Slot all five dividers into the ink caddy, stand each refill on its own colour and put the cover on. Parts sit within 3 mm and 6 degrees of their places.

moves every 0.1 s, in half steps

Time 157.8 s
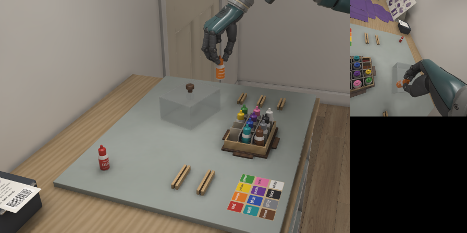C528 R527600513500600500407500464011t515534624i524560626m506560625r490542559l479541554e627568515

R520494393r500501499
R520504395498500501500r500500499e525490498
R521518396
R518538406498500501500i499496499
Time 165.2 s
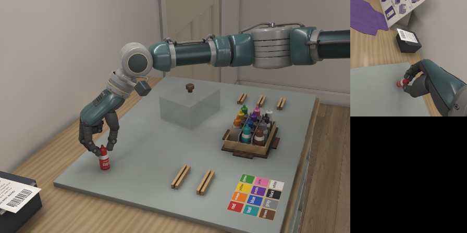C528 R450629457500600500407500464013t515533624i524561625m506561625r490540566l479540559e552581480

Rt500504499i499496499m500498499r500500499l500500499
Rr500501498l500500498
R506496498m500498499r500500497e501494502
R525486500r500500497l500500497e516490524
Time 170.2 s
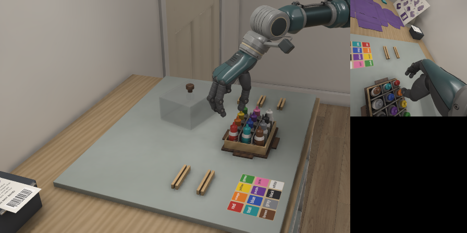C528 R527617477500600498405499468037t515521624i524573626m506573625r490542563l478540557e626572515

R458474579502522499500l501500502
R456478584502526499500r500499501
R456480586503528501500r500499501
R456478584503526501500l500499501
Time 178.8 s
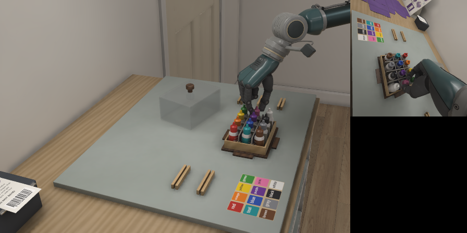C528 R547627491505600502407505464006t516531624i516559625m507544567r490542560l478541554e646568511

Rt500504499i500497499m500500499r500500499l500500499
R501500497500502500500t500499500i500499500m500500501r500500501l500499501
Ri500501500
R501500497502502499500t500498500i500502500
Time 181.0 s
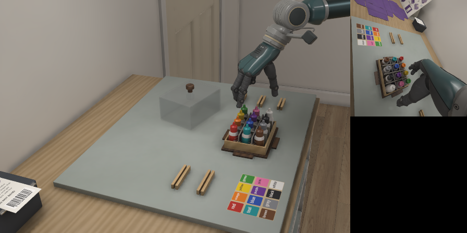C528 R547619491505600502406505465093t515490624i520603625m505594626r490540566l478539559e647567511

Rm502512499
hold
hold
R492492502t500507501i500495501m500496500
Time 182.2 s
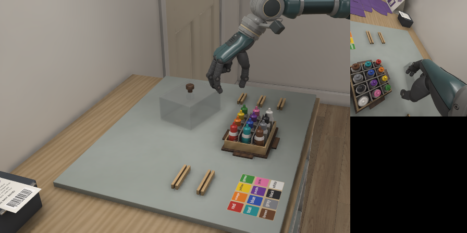C528 R530614502503600501402503481047t515516624i523578626m506577625r490540566l478539559e633570514

R451490531501520502500i500495500m500496500
R449490531501520502500t500503500
R449492531501520504500t500501500m500499500
R452494532501520504500t500505499i500496499m500497499r500500498l500500499
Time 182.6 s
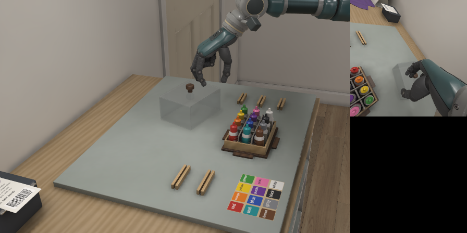C528 R519612509502600500400502495040t515519624i523573626m506574625r490540566l478539559e623571515

R452496532501520502500t500501500i500499500m500499500r500499500l501500500
R453500530501516502500t500501500i500501500
R456504527501510502500r500500501
R466510519m500501500e468502498
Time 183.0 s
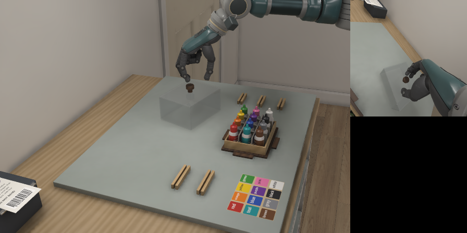C528 R509613516501600500400501507038t515520624i523573626m506573625r490540566l479539559e614573515

R478514511
R491510505
R497504499
R501500497
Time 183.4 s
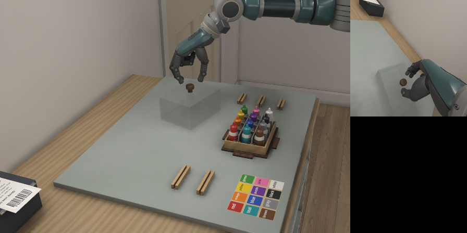C528 R505615518500600500400500507039t515520624i523574626m506574625r490540566l479539559e611573514

hold
R501500497t500502500i500497500m500498500
R501512497t500508500i500491500m500492500
R501524496t500512500i500488500m500489500
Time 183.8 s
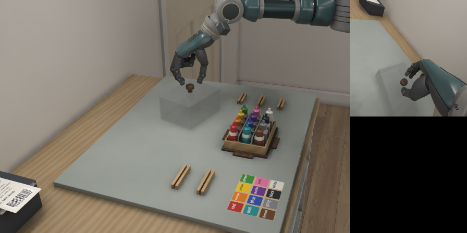C528 R506617518500600500400500507029t515524624i524568626m506569625r490540566l479539559e611574514

R501524496t500511500i500494500m500489500
R501516497t500503500i500494500m500495500
Rt500503500i500499500m500501500
R503504497t500504499i500496499m500498499r500500499
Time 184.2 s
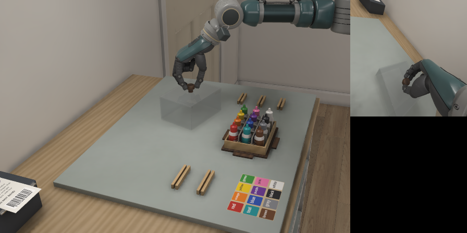C528 R505620518500600500400500507018t515530625i524563626m506563625r490540566l479539559e612575514

Rt501511497i499494498m500495498r500500497l500500498
Rt502516494i499491497m499492497l500500497
Rr500500497
Rt502516495i498491497m499492497r500500497l501501497
Rr500500497
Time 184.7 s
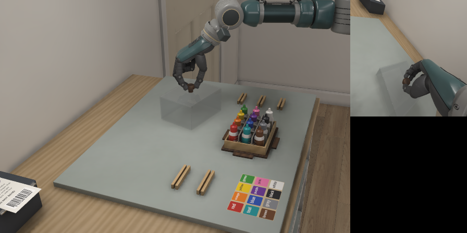C528 R506620518500600500400500507015t515532624i524562625m506562625r490540562l479539556e612575514

R501496497r500500497l501501498
R503474495r500500497l500500498
R506450492t502513496i499492498m501494498l500500498
R513428483t501512496i499493498m501495498r500501497l500500498
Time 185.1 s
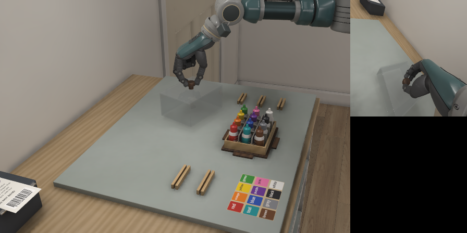C528 R506615518500600500400500507015t515532624i523562625m506561625r490540559l479540553e612574514

R524422471l500501498
R535430459502494499500t501513496i499492498m500494498
R545444452502490499500t501515495i499491497m499493497r500501499l500501499
R552458445500486500500t501516495m499492497l500501499
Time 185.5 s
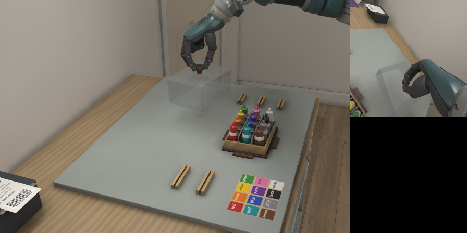C528 R513601510500600501400500504015t515532624i524562626m506562625r490541557l479541551e617569515

R554470440500484500500r499501499e549484501
R557480437500482500500r499502499
R557484437499482498500
R559492437499482498500
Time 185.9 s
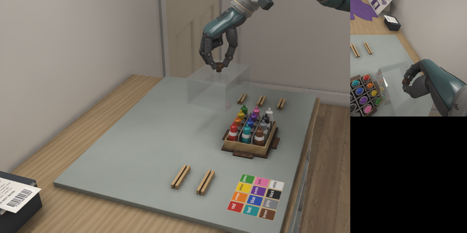C528 R525597498500600501400500491015t515532624i524561625m506561625r490543556l478542551e627567515

R559494435499482498500
R559498435499482498500
R557502437500484500500
R550512446
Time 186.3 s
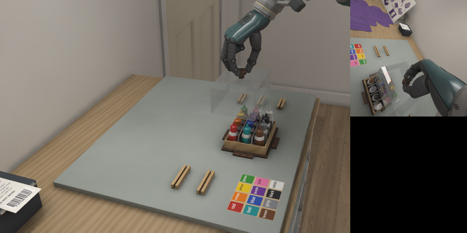C528 R537597485500600502402501479015t515532624i524561625m506561625r490543556l478542551e637566514

R539520458
R521514474
R507504489
hold
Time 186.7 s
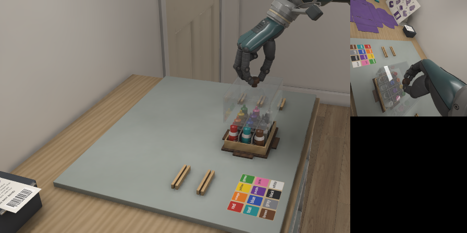C528 R542600479500600501402500478015t515532624i524561625m506561625r490543556l478542551e641565513

hold
R503510497501496504500
R504522494504494507500
R506536487511496507500
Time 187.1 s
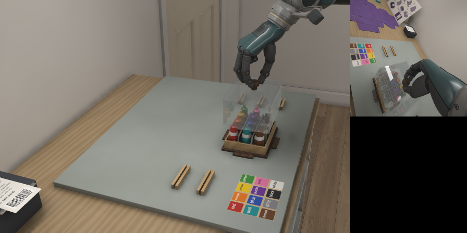C528 R542602479498600502403498476015t515532624i524561625m506561625r490543556l478542551e643565512

R507542483513498508500
R506540485510500505500
R504530492
R501518496
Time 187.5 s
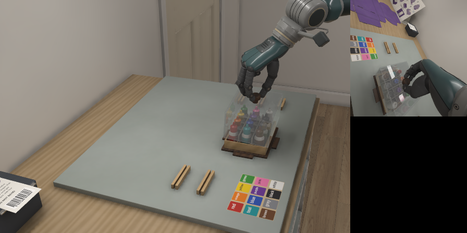C528 R543611477494599509403497475015t515532624i524561625m506561625r490543556l478542551e644566512

R499510498
R499502503
R498500507
R498502507497500499500
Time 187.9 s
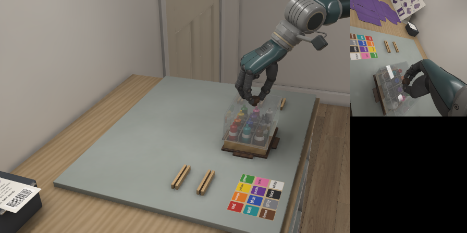C528 R543612478494599509403497475015t515532624i524561625m506561625r490543556l478542551e645566512

R497506505493500498500
R497510505488500495500
R496510506487500494500
R497506503492500494500
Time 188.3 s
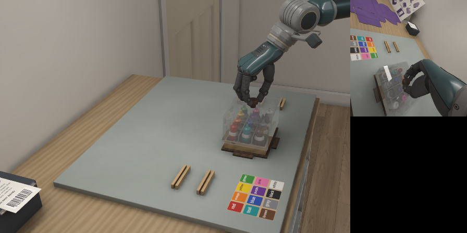C528 R542614480498600502403498475015t515532624i524561625m506561625r490543556l478542551e644567512

hold
R501498496500500500500
hold
hold
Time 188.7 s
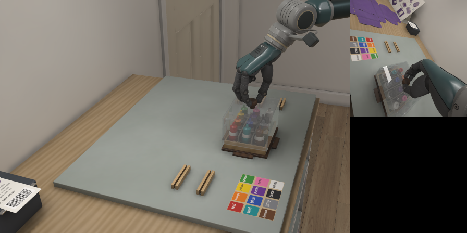C528 R542615480499600500403499475015t515532624i524561625m506561625r490543556l478542551e644567512

R501504497
R503510497
R503514495
R501512496
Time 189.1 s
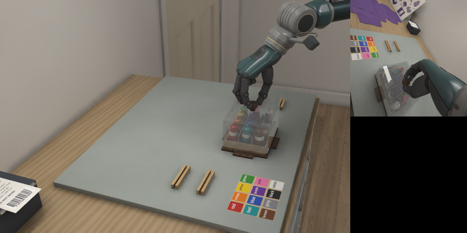C528 R542617480499600500403499475015t515532624i524561625m506561625r490543556l478542551e644567512

R499506496503500501500
R501502497
hold
R501498497
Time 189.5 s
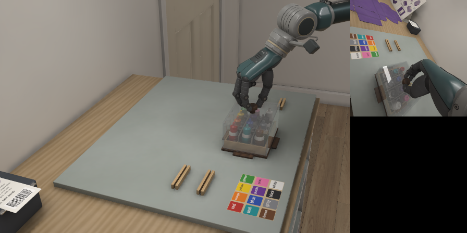C528 R542618480498600501403498475015t515532624i524561625m506561625r490543556l478542551e644567512

Rt501512497i498493498m500494498
Rt500504499i499498499m500498499
R499498498500502500500t500499500i500501500m500501500
Rt500499500i501501500m500502500
Rt500499500i500502500m500502500
Rt500498500i500502500m500502500
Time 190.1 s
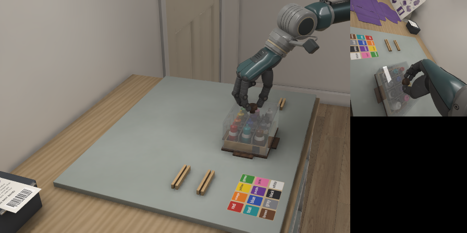C528 R542618480498600501403498476019t515529624i524564625m506563625r490543556l478542551e644567512

Rt500494500i500506500m500506500r500499501l500499501
R501498497t500489500i500511500m500511500r500499502
R501494497t500488500i500513500m500513500r500498506l500499504
R501484497r500499504l501499504
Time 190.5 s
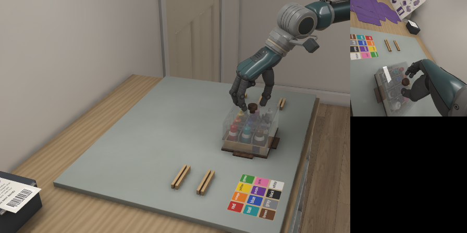C528 R542617480498600501403498476042t515518624i524575626m506575625r490541560l478540553e644567512

R501472496r500497505l501499506
R501462496r500498503
R503454495r500499503l500499504
R516444491l500500502
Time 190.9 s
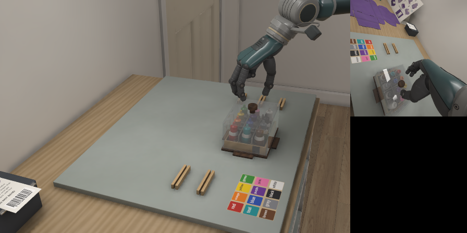C528 R543609480498600501403498476048t515516624i524578625m506578625r490539564l478539559e644566512

R530438484r500500502
R547448476r500501502
R553466474
R536484482
